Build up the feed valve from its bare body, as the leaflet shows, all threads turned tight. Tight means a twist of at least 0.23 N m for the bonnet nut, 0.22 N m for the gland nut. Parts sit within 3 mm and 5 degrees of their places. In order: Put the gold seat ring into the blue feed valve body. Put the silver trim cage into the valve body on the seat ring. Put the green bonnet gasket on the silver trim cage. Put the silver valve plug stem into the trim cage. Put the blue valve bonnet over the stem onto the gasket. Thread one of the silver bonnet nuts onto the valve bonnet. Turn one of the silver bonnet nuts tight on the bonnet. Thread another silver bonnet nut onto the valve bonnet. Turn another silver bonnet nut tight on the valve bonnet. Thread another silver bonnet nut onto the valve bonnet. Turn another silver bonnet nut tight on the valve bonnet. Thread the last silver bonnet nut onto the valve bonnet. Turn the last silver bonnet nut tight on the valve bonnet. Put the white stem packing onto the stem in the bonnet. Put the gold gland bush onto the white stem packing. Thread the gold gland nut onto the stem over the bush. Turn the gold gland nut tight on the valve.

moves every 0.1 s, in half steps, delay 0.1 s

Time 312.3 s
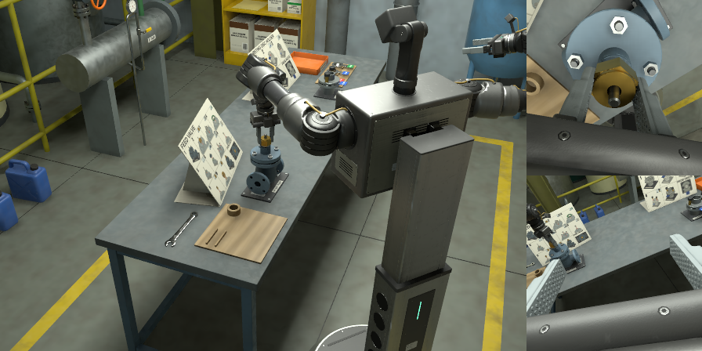C534 R683683734421529554558505582110e748689636 L499778730500600501599500517040e490681673

L500500497499622501500e501502501
L500500497499622501500e501502501
L500500497499622501500
L500500497499616501500e506496502
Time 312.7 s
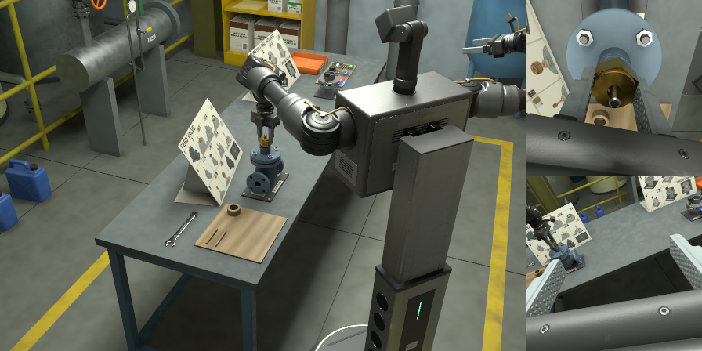C534 R683683734421529554558505582110e748688636 L499778730500600500575500433040e490682673

L499500499499604501500
L499498499500576500500
L499498499500538500500
hold
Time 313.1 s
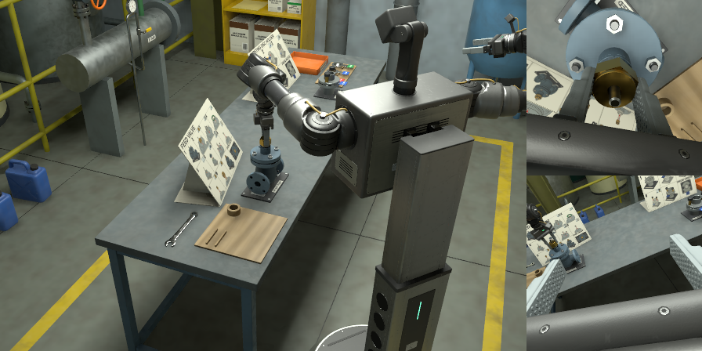C534 R683683734421529554558505582110e748689636 L499778730500600500511500401040e491680674

hold
L499498499500500500514
hold
hold
hold
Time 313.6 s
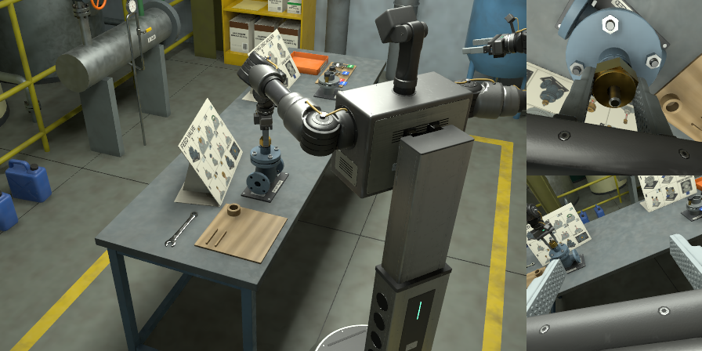C534 R683683734421529554558505582110e748689636 L499778730500600500506500400041e491680674

hold
hold
L500500500500492500500
L500500500500450500500
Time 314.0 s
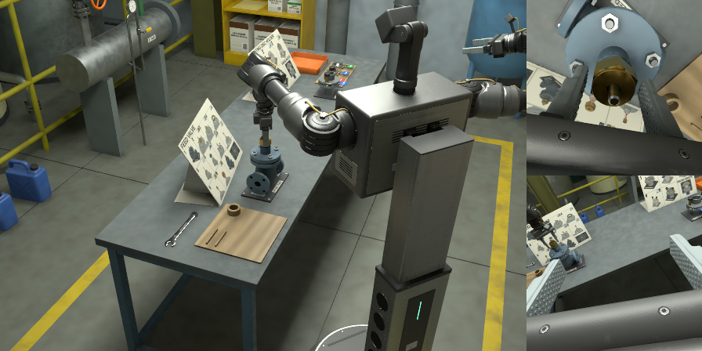C534 R683683734421529554558504582110e748689636 L499778729500600500506500400054e491680674

L500500500501408501500
L500502500499386501500
L499502499500380500500
L500500500500380500500
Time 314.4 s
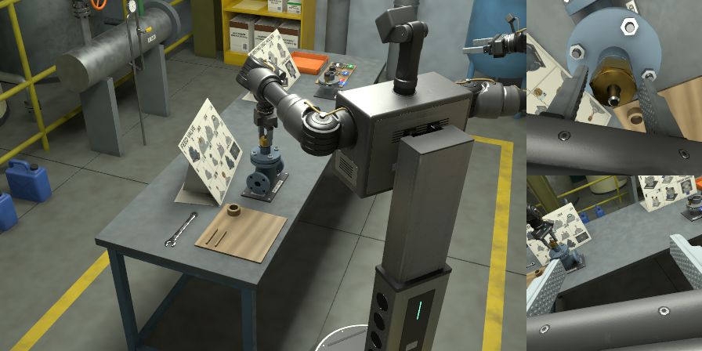C534 R683683734421529554558504582110e748689636 L499778729500600500558500418054e490683673

L499500499500380500500
L501500499500380500500e497516497
L500500500500380500500e497504500
L500500500499380501500e502502504
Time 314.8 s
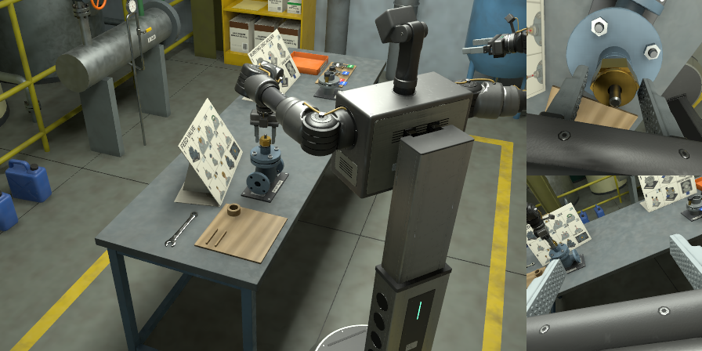C534 R683683734421529554558504582110e748689636 L499778729500600500600500492054e488688673

L500500500499382501500e502502504
L501500499500382500500e499500499
L500498500501382501500e500500497
L500500500500380500500e500502500
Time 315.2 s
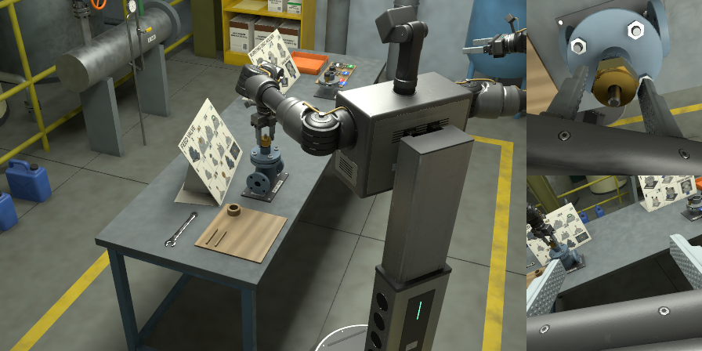C534 R683683734421529554558505582110e748689636 L499778729500600500571500571054e488689673

L500500500500380500500e501498501
L500500500500378500500e499494501
L500500500500380500500e500498500
L500500500500380500500e500502500
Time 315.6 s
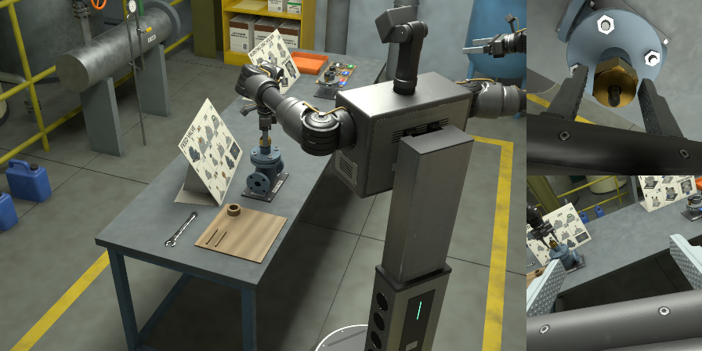C534 R683683734421529554558504582110e748689636 L499778729500600500491500600054e488688673

L499500499500380500500e499504499
L499500499500380500500e497500500
L500500500500380500500e499500501
L500498500500380500500e500500500
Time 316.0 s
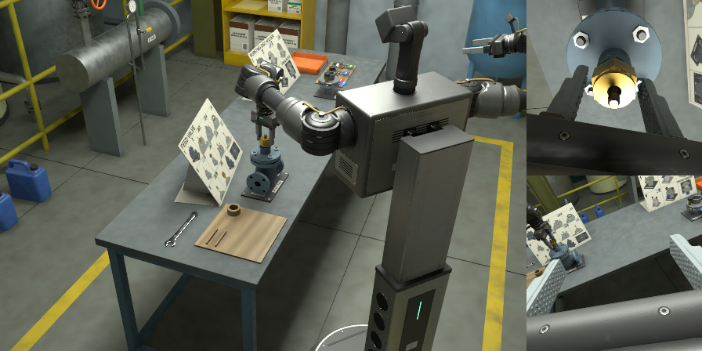C534 R683683734421529554558505582110e748689636 L499778729500600500418500557054e488689673

L500500500500378500500e503496500
L500500500500380500500
L500500500500388500500
L499500499500430500500
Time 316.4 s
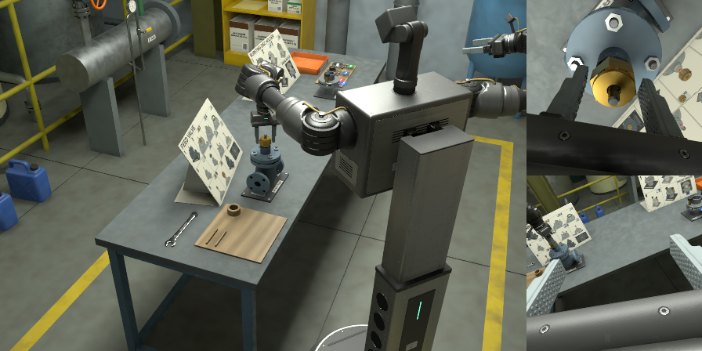C534 R683683734421529554558505582110e748689636 L499778729500600500404500473054e488689673

L499500499500472500500
hold
hold
L500500500500502500460
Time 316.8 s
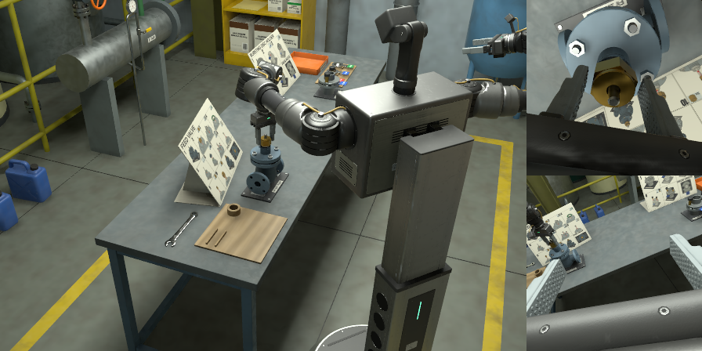C534 R683683734421529554558504582110e748689636 L499778729500600500417500444054e488691672

L500500500500500500460
L500500500500500500460
L500500500500500500460
L499500499500500500490
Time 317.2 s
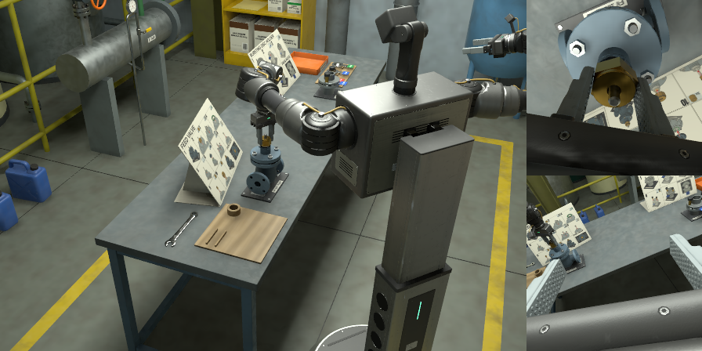C534 R683683734421529554558505582110e748689636 L499778729500600500417500444040e488691673

L499500499500500500490
L499500499500508500490
L500500500500548500500e503482503
L500500500500592500500
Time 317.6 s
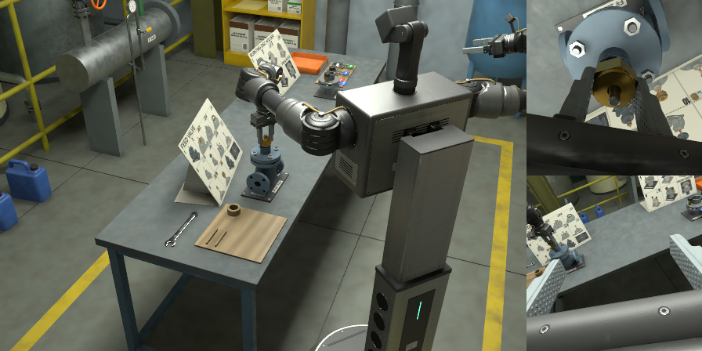C534 R683683734421529554558505582110e748689636 L499778729500600500414500449040e488691673

L500500500500616500500
L500500500500620500500
L500500500500620500500
L500500500500620500500e509470502
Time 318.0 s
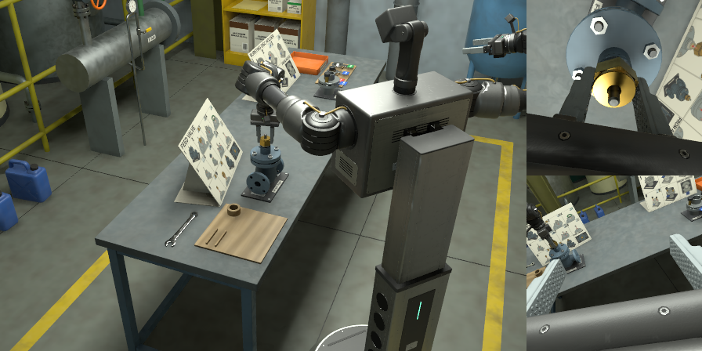C534 R683683734421529554558505582110e748688636 L499778729500600500404500529040e489686673

L500500500500618500500
L500500500500616500500e504490501
L501500499500620500500e500502500
L501500499500620500500e500500500
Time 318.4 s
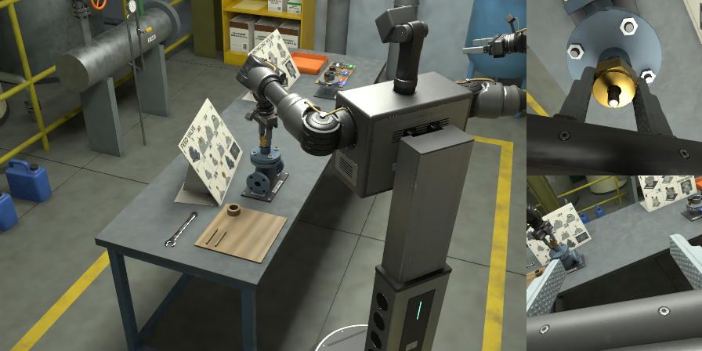C534 R683683734421529554558505582110e748689636 L499778730500600500459500591040e490682673

L500500497499620501500e501502501
L500500497499620501500
L500500497500618500500e500502500
L500500497499618501500e501506501
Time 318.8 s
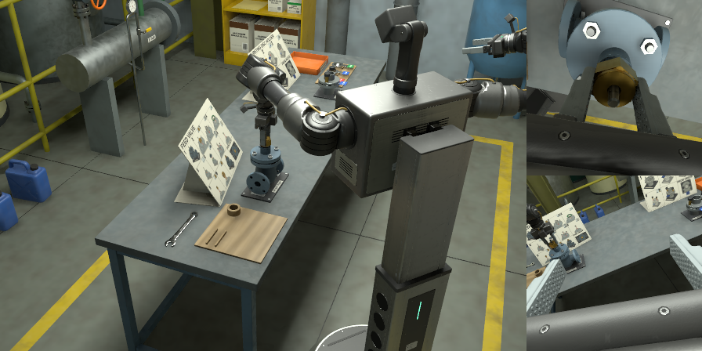C534 R683683734421529554558505582110e748688636 L499778730500600500545500589040e490681673

L500500497499618501500
L500500497499618501500e506498502
L500500497499618501500e501506501
L500500497500620500500e501508501
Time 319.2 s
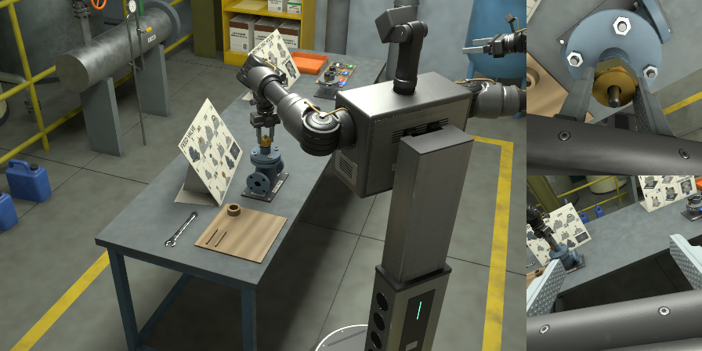C534 R683683734421529554558505582110e748689636 L499778730500600500597500524040e490681673

L500500497500620500500
L500500497500620500500e506496502
L500500497500618500500e501506501
L500500497500618500500e496506499
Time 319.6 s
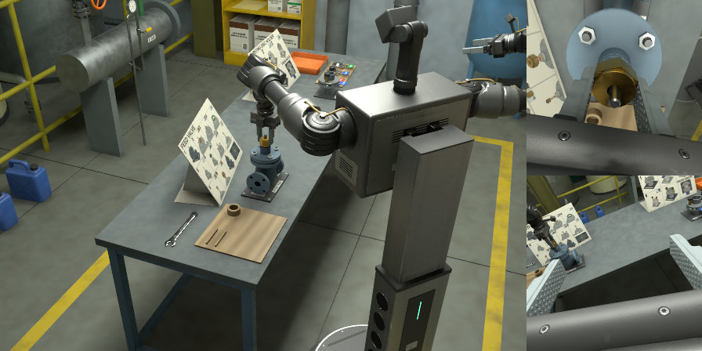C534 R683683734421529554558505582110e748689636 L499778730500600500581500441040e491681674

L500500497500618500500e500502500
L499500499500612500500
L499500499500572500500
Le500500500
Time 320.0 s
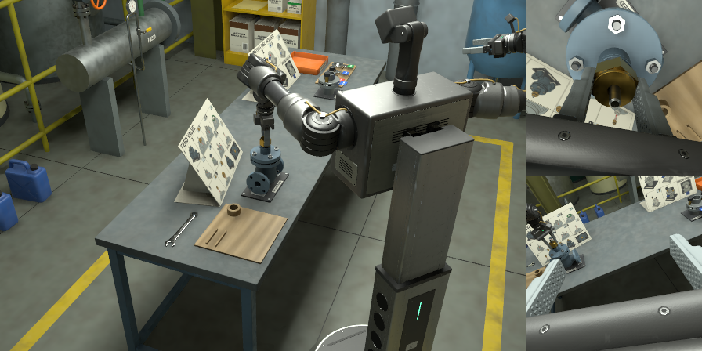C534 R683683734421529554558504582110e748689636 L499778730500600500513500401040e491681674

hold
hold
hold
hold
L499500499500500500514
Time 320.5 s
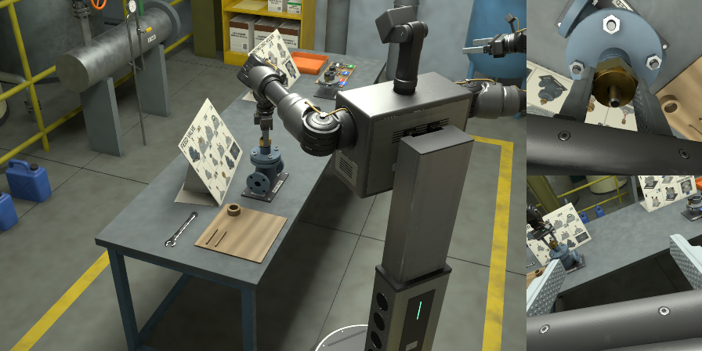C534 R683683734421529554558505582110e748689636 L499778730500600500508500400040e491681674

hold
hold
hold
hold
hold
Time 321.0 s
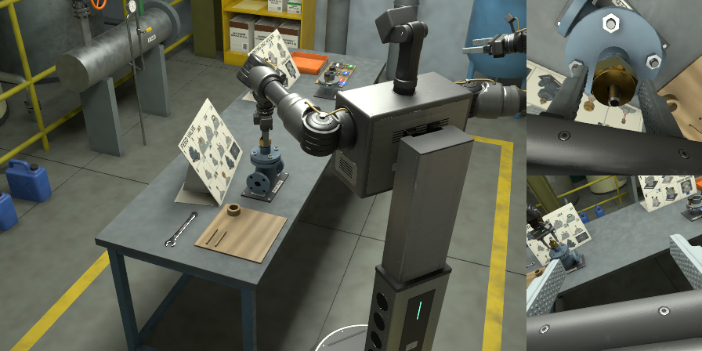C534 R683683734421529554558504582110e748689636 L499779729500600500508500400054e491681674

L501500499500474500500
L500500500500428500500
L500500500500392500500
L499498501500382500500
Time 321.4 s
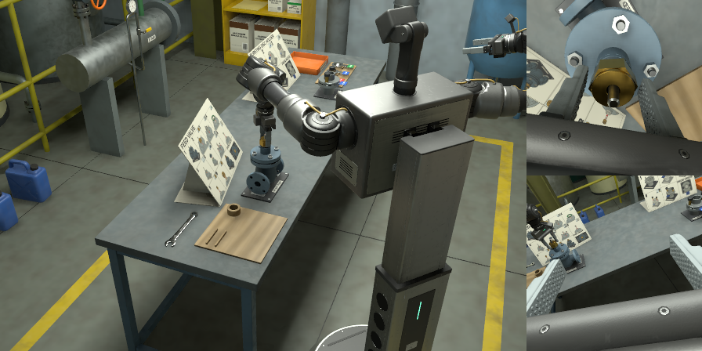C534 R683683734421529554558505582110e748689636 L499778729500600500541500409054e490683673

L499500499500380500500
L499500499500382503500
L500500500499380501500e500514503
L500500500500380500500e500504500
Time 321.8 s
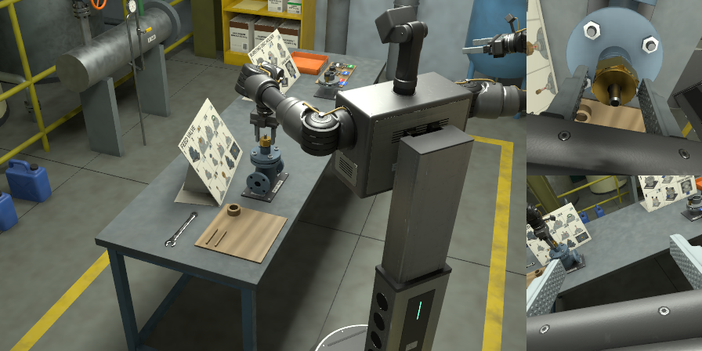C534 R683683734421529554558504582110e748689636 L499778729500600500596500473054e488688673

L500500500500380500500e500500500
L500500500500382500500e500500500
L500500500501382501500e499500499
L500500500501382501500e499496499
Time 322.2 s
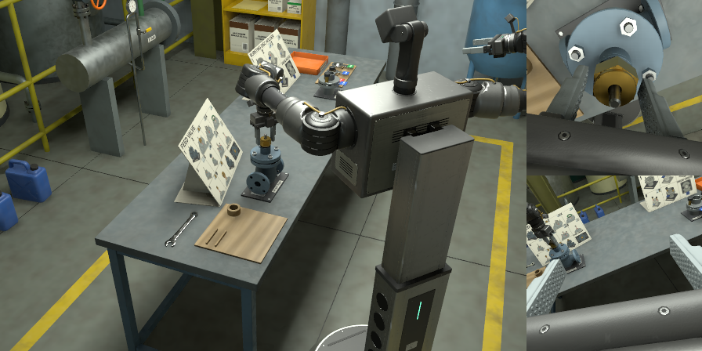C534 R683683734421529554558504582110e748689636 L499778729500600500583500556054e488689673

L500500500500380500500e499500501
L500498500500378500500e499502501
L501500499500380500500e500500500
L500500500500380500500e499500501
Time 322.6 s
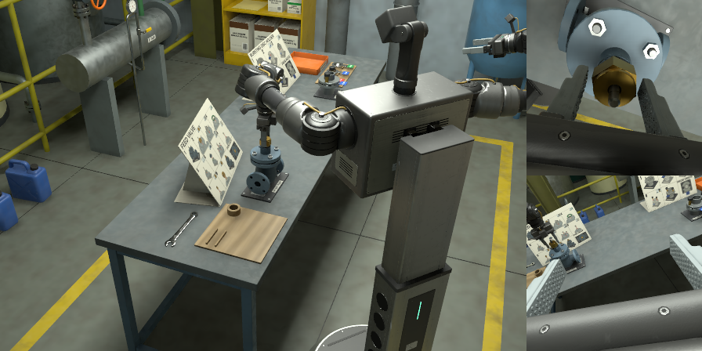C534 R683683734421529554558505582110e748689636 L499778729500600500510500599054e488689673

L500500500500380500500e501500501
L499500499500380500500e501500499
L500498500500382500500e499496501
L500500500500382500500e501498501
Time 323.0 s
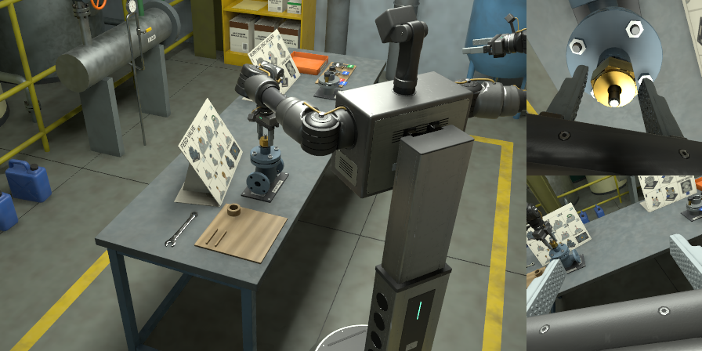C534 R683683734421529554558504582110e748689636 L499778729500600500431500572054e488689673

L500500500500380500500e499502501
L499500499500378500500e501502499
L499500499500380500500e497500500
L500500500500380500500e499504501
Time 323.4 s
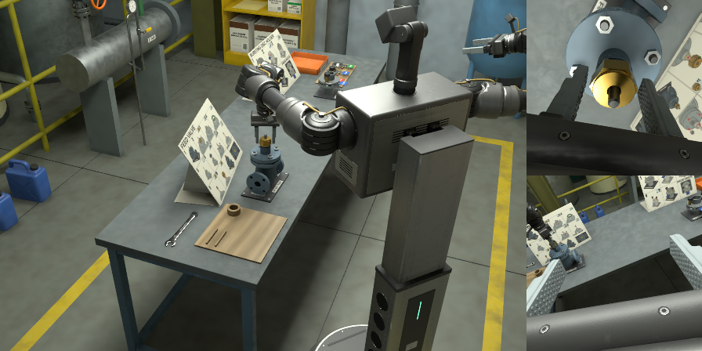C534 R683683734421529554558505582110e748689636 L499778729500600500400500492054e488689673

L501500499500408500500
L500498500500452500500
hold
hold
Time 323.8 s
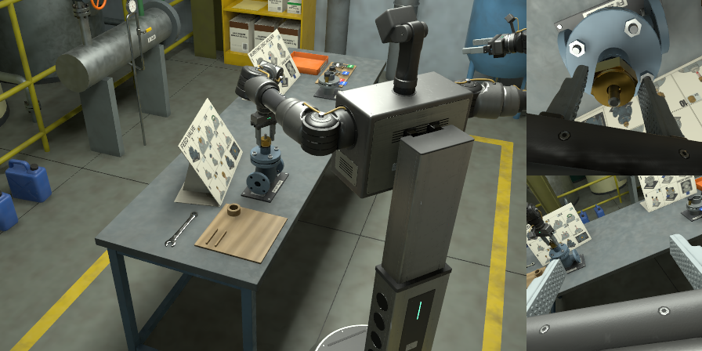C534 R683683734421529554558505582110e748689636 L499778729500600500418500442054e488690673

hold
L500500500500502500460
L500500500500500500460
L500500500500500500460
L500500500500500500460
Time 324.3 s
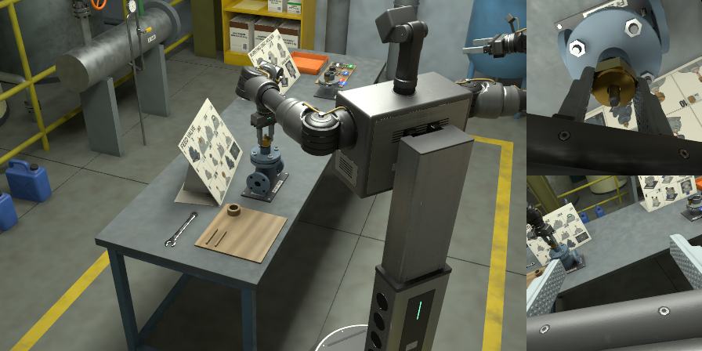C534 R683683734421529554558505582110e748689636 L499778729500600500418500443040e488690673

hold
hold
L499500499500526500500
L500502500500572500500
L500502500500608500500e506474502
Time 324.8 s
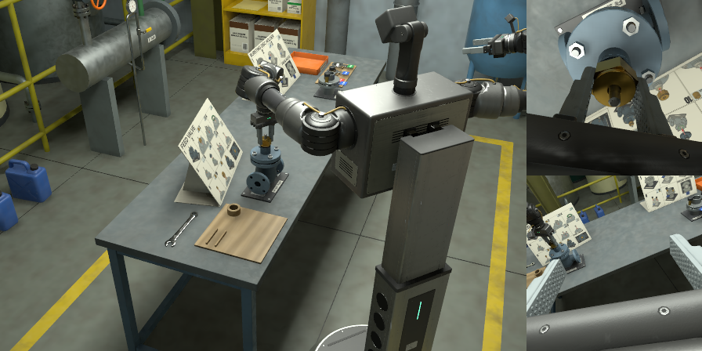C534 R683683734421529554558505582110e748689636 L499778729500600500411500454040e488690673

L500502500500620500500
L500502500500620500500
L500502500500620500500
L500502500499620499500
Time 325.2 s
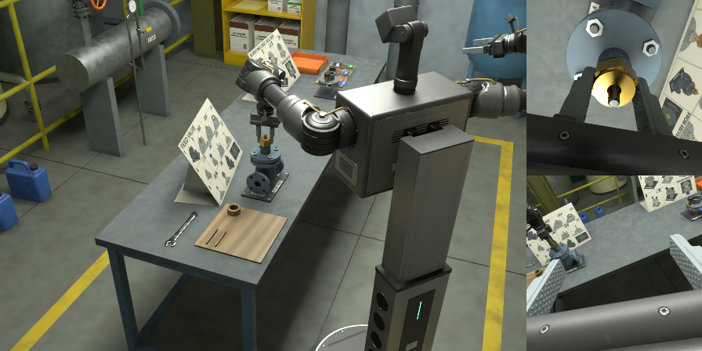C534 R683683734421529554558504582110e748689636 L499778729500600500407500538040e489685673

L500502500499620499500e506492502
L501502499499620499500e500500500
L501502499499618499500
L501502499499622499500e506498502
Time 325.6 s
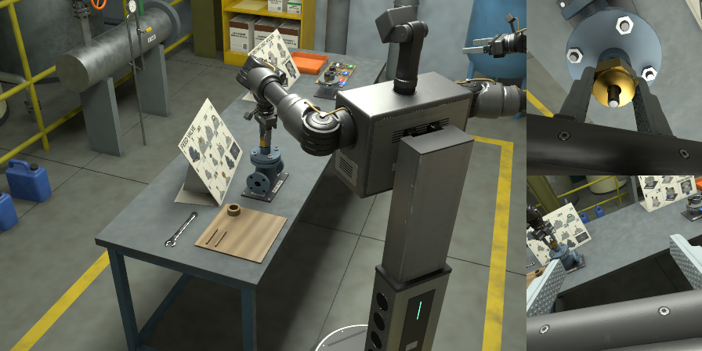C534 R683683734421529554558504582110e748689636 L499778730500600500469500595040e490682673

L500502497499622499500e501506501
L500502497497622500500e497508500
L500502497499620501500e501504501
L500502497499620501500e507500504
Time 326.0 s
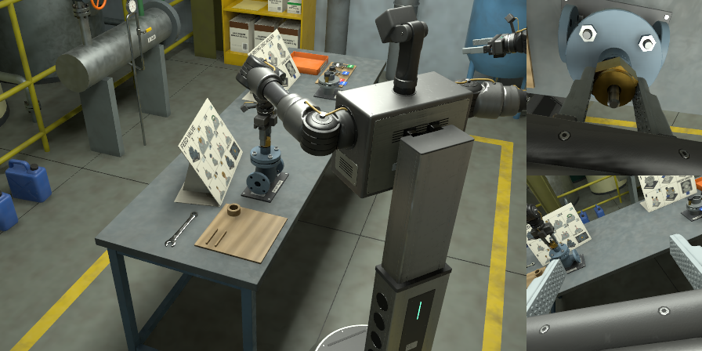C534 R683683734421529554558505582110e748689636 L499779730500600501554499584040e490682673

L500502497499618501500e507502504
L500502497499620501500e501502501
L500502497499620501500e501506501
L500502497499620501500e501504501
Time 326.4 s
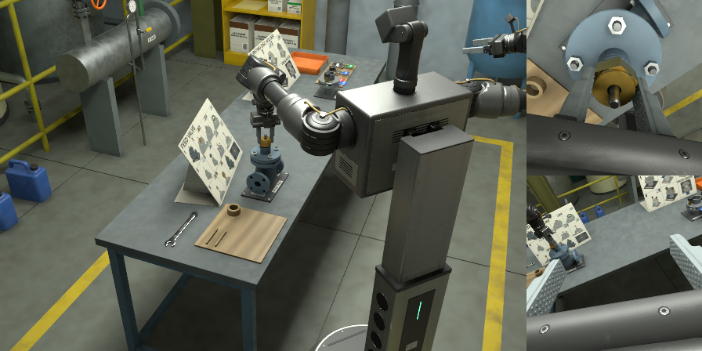C534 R683683734421529554558505582110e748689636 L499779730500600501599500513040e490682673

L500502497499620501500e507502504
L500502497499618501500e507500504
L500502497499620501500e501502501
L500502497499620501500e501502501
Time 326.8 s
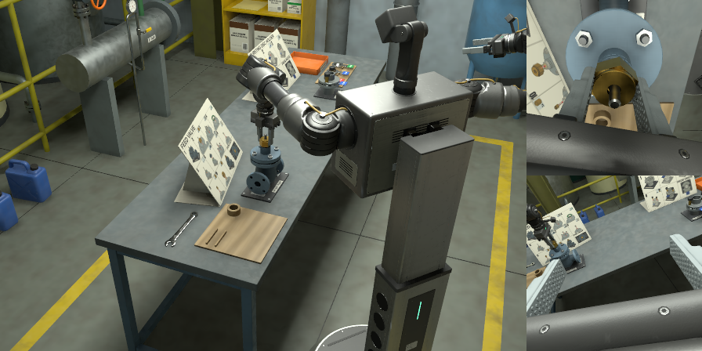C534 R683683734421529554558505582110e748689636 L499779730500600500573500432040e490682673

L500502497499620501500e501504501
L499502499499592501500
L499500499499546501500
hold
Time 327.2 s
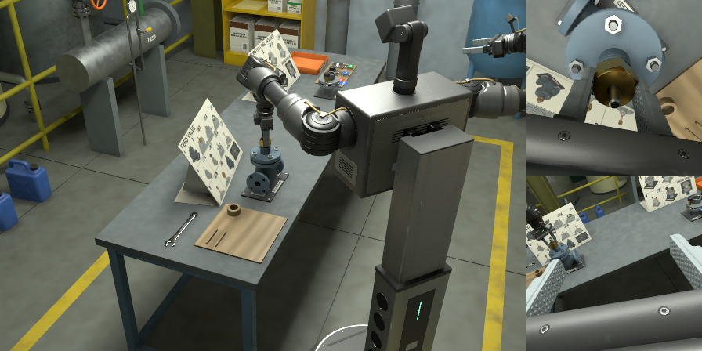C534 R683683734421529554558504582110e748689636 L499779730500600500508500400040e490682673

hold
hold
L499500499499498501514
hold
hold
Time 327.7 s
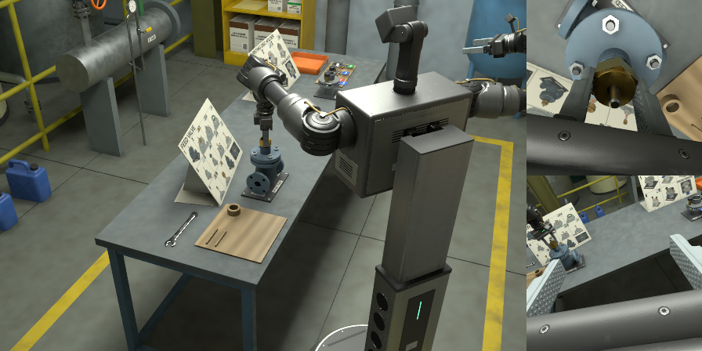C534 R683683734421529554558505582110e748689636 L499779730500600500506500400040e491682674

hold
L500500500500500500500
hold
L500500500500474500500
L500500500500428500500
